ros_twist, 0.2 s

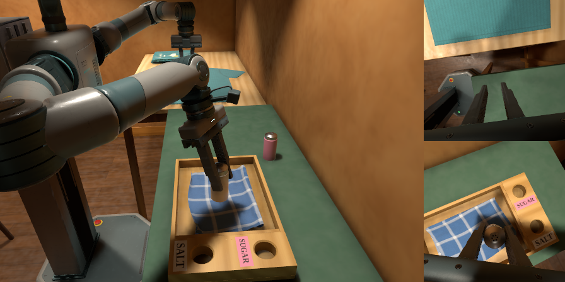R 518 -420 131, 25 -15 -96, -54 -84 -1, 43. L 437 328 168, -2 0 -100, 100 0 -2, 32. Base. Camera 464 -980 556, 5 87 -49, 100 -7 -2

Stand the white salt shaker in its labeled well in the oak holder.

right_twist: {linear: {x: -0.078, y: -0.219, z: -0.004}, angular: {x: 0.03, y: -0.01, z: -0.05}}
right_gripper: {position: 0.033}
left_twist: {linear: {x: 0.000, y: -0.002, z: 0.001}, angular: {x: 0.00, y: 0.00, z: 0.00}}
left_gripper: {position: 0.032}
cmd_vel: {linear: {x: 0.000, y: 0.000}, angular: {z: 0.00}}
